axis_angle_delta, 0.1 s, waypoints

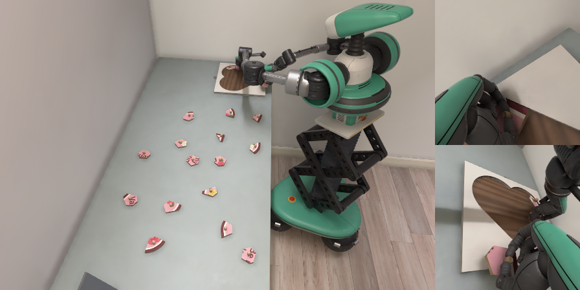R 462 82 871, 0 1 -100, 97 22 1, 1, tips 19 34 106, 19 56 108, 7 44 66, -10 42 59, -22 41 54. L 671 53 833, 4 -1 -100, -79 61 -4, 2, tips 17 -34 106, 19 -56 108, 7 -44 66, -10 -42 59, -22 -41 54. Base. Camera -607 1256 1942, 56 -44 -70, -61 -79 0

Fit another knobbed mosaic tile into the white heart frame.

right position: 0.0 0.0 0.0; rotation: 0.37 -0.67 -0.65 0.1; gripper: 0.0; thumb: 0.1 0.2 -0.1; index: 0.1 -0.4 -0.2; middle: 0.0 -0.1 0.1; ring: 0.0 -0.1 0.1; little: 0.1 0.0 0.1
left position: 0.1 -0.1 -0.4; rotation: 0.52 -0.80 0.30 0.1; gripper: 0.0; thumb: 0.0 -0.2 -0.1; index: 0.1 0.4 -0.2; middle: 0.0 0.0 0.0; ring: 0.0 0.0 0.0; little: 0.0 0.1 0.0
base: 0.0 0.0 0.0
